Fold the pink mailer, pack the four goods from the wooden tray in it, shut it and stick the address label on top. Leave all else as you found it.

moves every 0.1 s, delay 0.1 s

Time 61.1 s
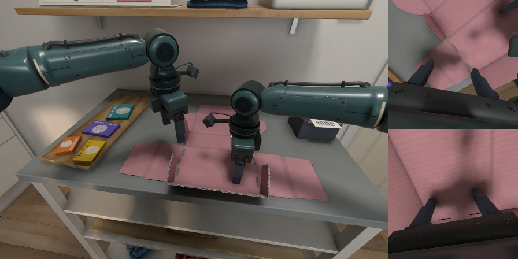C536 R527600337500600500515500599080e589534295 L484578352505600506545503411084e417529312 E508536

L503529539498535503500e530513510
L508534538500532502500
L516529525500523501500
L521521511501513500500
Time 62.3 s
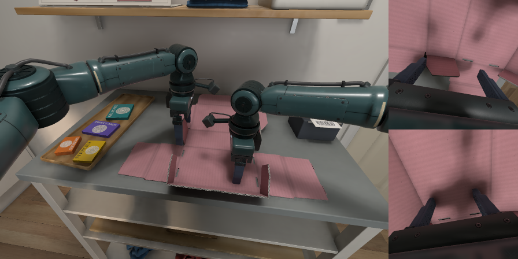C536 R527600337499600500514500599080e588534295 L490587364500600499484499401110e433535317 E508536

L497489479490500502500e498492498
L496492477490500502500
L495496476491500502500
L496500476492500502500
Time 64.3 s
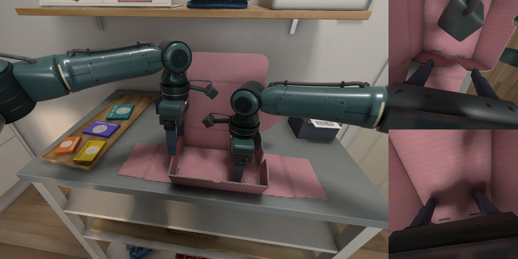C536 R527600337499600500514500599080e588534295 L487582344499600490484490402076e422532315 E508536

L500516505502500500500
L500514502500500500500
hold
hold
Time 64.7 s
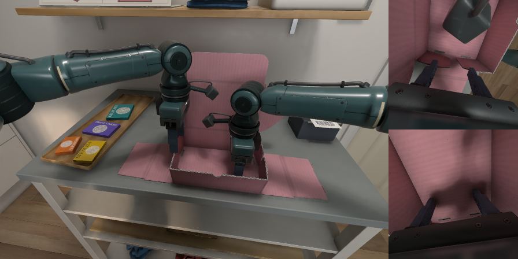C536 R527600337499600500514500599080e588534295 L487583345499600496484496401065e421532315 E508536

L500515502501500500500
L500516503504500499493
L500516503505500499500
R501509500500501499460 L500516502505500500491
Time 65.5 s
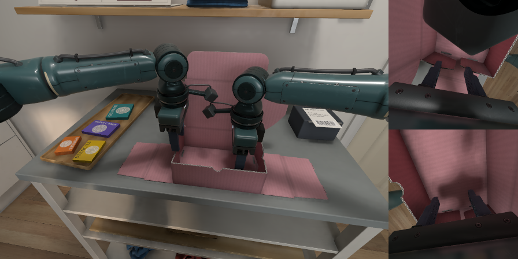C536 R527589335500600500516500599058e589531294 L487584347502599511484512402049e417532313 E508536

R513463495499513500460
R524478495500523500460
R533492495500530500465
R538500495500535500500
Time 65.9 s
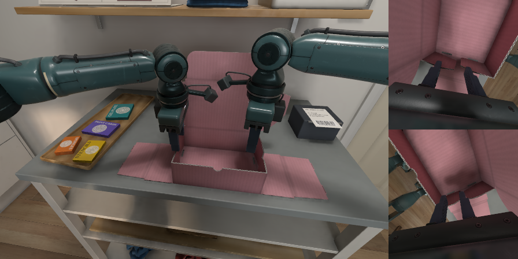C536 R534575332500600501540499592022e594521289 L487584347502599512485512402049e417532313 E508536

R540503495499537500500e527498480
R540503494500538500500e526497478
R540503494500538500500e525500477 L499515498
R540504494500537500500e522501478
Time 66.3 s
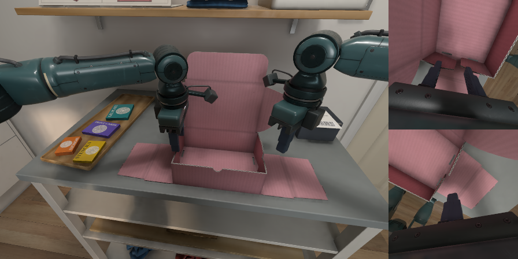C536 R552576330500600501583500556000e606521280 L487584347502599512485512402049e417532313 E508536

R540503495500537500500
R540505495499536500500
R539511496499532499500
R536519498500525499500
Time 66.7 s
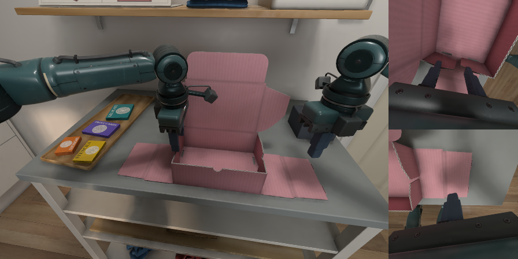C536 R570578327499600500600501504000e616522269 L487584347502599512485512402049e417532313 E508536

R533532502500515500500
R530542504500507500500e509517493
R521541504e505513497
R513535503
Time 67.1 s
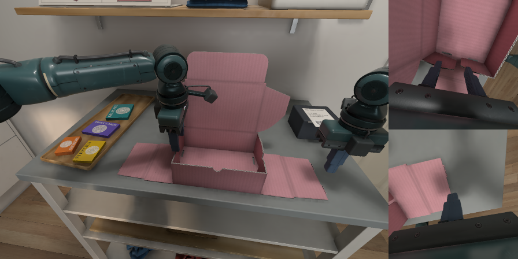C536 R583592327500600500599500484000e622529264 L487584347502599512485512402049e417532313 E508536

R505525502
R501517501
R500509501
R500504501
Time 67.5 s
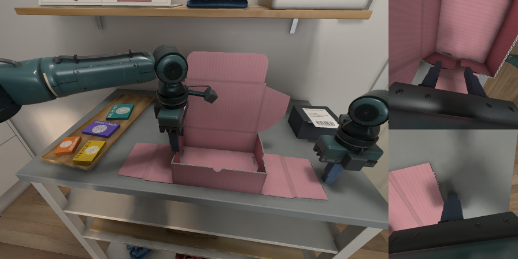C536 R586601328500600501599500484000e623533264 L487584347503599512485512402049e417532313 E508536

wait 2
R496504503499499500500
R493504506 L499515499497500501500
R489503508500498500500 L499515499496499501500
R489503508 L499515499496499501500
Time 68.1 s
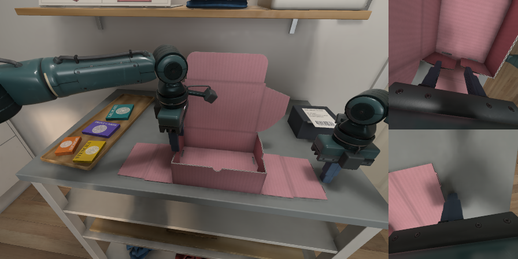C536 R584601329500600500599500485000e622533265 L487584347502599511485511402049e417532313 E508536

R492501505 L499515499496499502500
R495499503 L499514499496499502500
R496493503
R495487503500499502500
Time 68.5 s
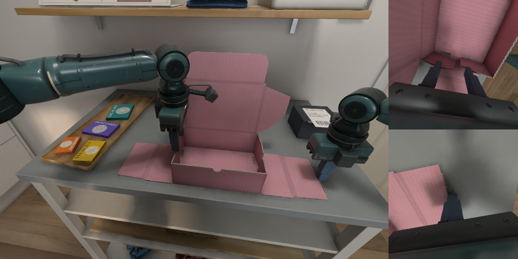C536 R583600330501600500599499486000e620532267 L487584347501600509486509401050e418532313 E508536

R492483503501499509500
R489482503503500516500
R485481504504500522500
R481483504503499525500e509507486
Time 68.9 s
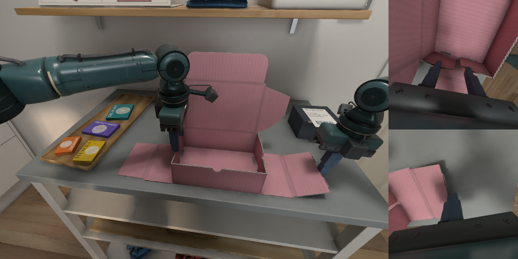C536 R581593331486599502598514486000e622532264 L487584347501600509486509401050e418532313 E508536

R475488505503499524500e506508491
R471496505503500522500e504510495
R473509504502500516500 L499515500
R477521503501500510500
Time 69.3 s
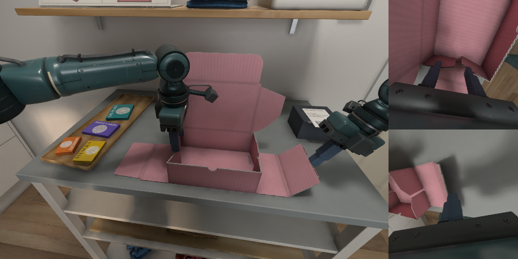C536 R572588332455589507588546487000e625536259 L487584347501600509486509401050e418532313 E508536

R481526502500499506500 L499513501498500500500
R486522503
R489504503
R486490502500500502514
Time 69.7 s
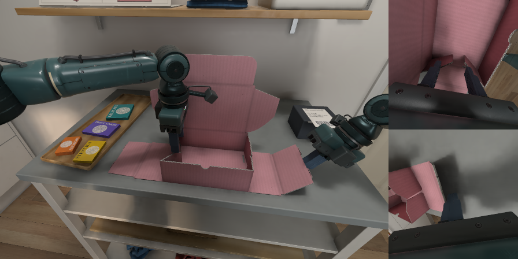C536 R567596333449586508585552488000e625540261 L487585347501600507486507401051e418533313 E508536

R486484502500500502500 L500512501499500500497
R489483502500500502528
R487483503500499503500
R483484504501499503527 L499512499
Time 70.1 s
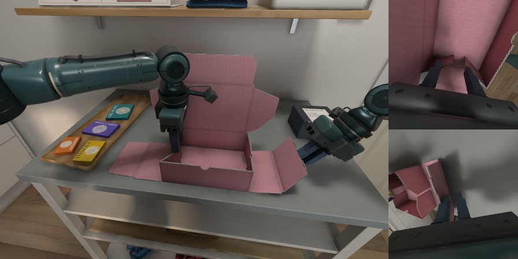C536 R563589333447584508583554488020e625539261 L487585347500600509487508401049e418533313 E508536

R483488503500500503500e496494506
R485489503500500503522e496495506
R484492504500500503500e496496506
R483495504501500503520
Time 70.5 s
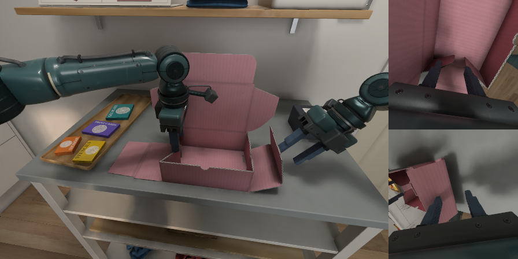C536 R556583334443582508581557489055e623536263 L487585347501600509486509401047e418532313 E508536

R485500503
R485503503500500500512
R480505504499500499500
R476505504499500498500
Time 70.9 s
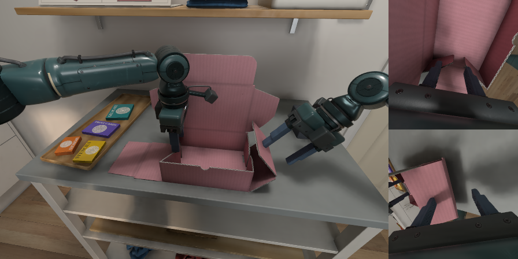C536 R549583335442581509580559489076e622536266 L487585347501600509486509401048e418533313 E508536

R476503505499500495500
R479501504499500493487
R483501505501500490500
R487503505502500486486e481479516
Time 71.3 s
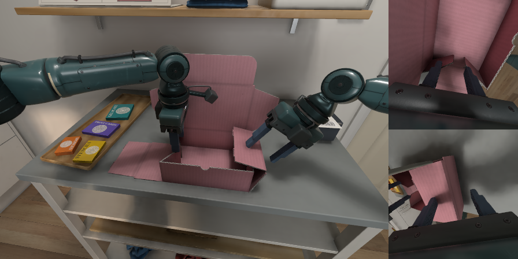C536 R539583336448585508584552488067e616534273 L487585347501600509487509401048e418533313 E508536

R491507506505501483500
R495511506508501481504
R499515506509502481500
R502519506510503482500
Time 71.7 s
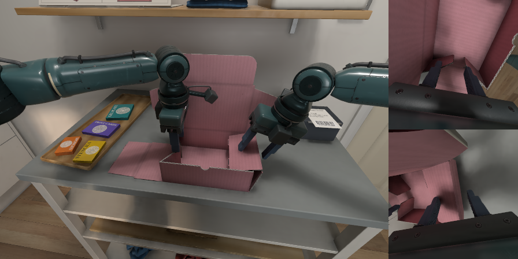C536 R536585338471594517595531491062e608525279 L487585347501600509487509401048e418533313 E508536

R505526506511504482495
R508532507510504482486
R511539508508505482500
R501504504499500500500 L501504504499500500500
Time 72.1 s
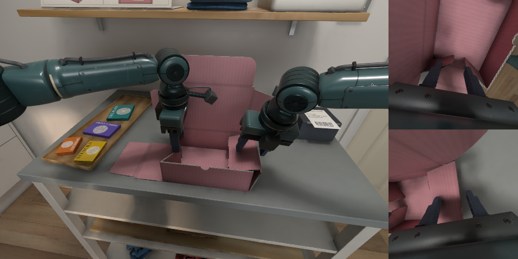C536 R535584340489592537599515493050e604518282 L487585348502599510487510401048e419533315 E508536

R502505504495499503506
R502505504
L498504499
hold
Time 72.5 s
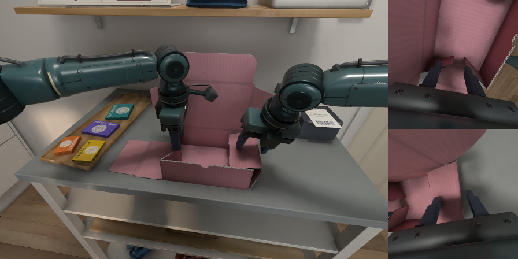C536 R535583340486592536598517493056e604518280 L487584348502599510487510401048e418532313 E508536

R500505500
L499504500499500500496
L496504501
L492505502500500501492
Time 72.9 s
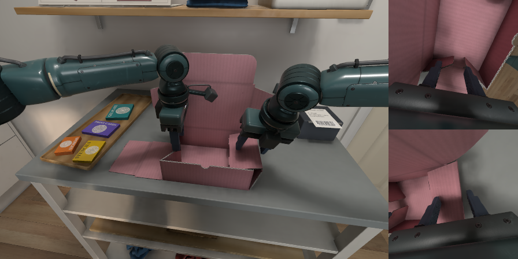C536 R535584340488593536598516493056e603517280 L487585348502600510487510401045e418533313 E508536

L489506503
L487506503500500500500
L486508503
L488510502
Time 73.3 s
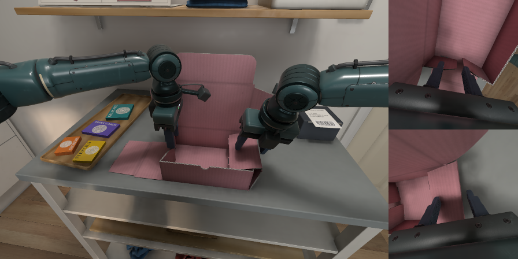C536 R535584340488593536598516493056e603517280 L483585349502599511487511401039e415533312 E508536

L492512501
L495514500
L497515499
hold
